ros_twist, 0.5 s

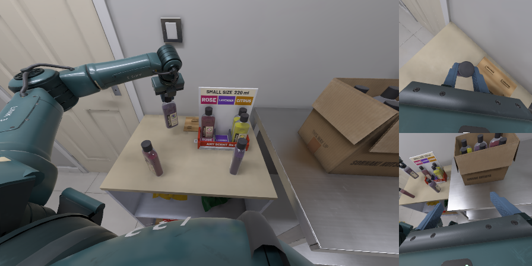R 225 -468 410, 74 34 -59, 40 -92 -3, 110. L 567 345 223, 37 40 -84, 73 -68 0, 32. Base. Head 20 42. Camera 108 29 505, 69 25 -67, 34 -94 0

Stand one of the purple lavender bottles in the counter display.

right_twist: {linear: {x: 0.000, y: 0.000, z: 0.000}, angular: {x: 0.00, y: 0.00, z: 0.00}}
right_gripper: {position: 0.110}
left_twist: {linear: {x: -0.092, y: -0.199, z: 0.042}, angular: {x: 0.00, y: 0.01, z: -0.45}}
left_gripper: {position: 0.000}
cmd_vel: {linear: {x: 0.000, y: 0.000}, angular: {z: 0.000}}
head: {pan: 0.00, tilt: 0.00}
